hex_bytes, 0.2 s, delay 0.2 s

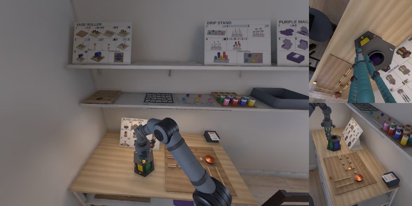R -81 750 483, 0 100 1, -97 0 25, 24. Base. Camera 918, 0 47 88, 100 0 0

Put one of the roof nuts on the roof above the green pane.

8027F8844800800800E3A800800800
